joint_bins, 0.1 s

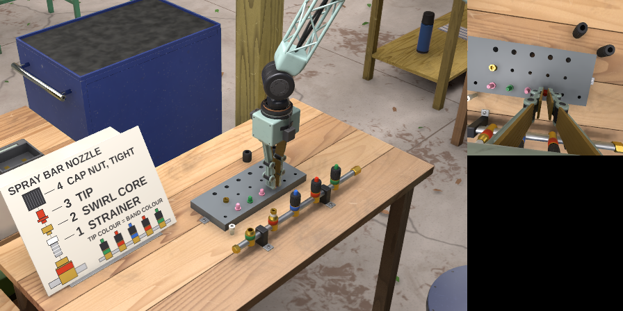R joints -5 55 100 0 26 49, 828 65 56, 0 0 -100, -69 -72 0, 11. Torso joints 249. Base. Camera 890 1667 1248, 3 -82 -57, -100 -4 0

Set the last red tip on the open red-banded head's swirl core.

127 125 128 128 131 129 12 128 128 128 128
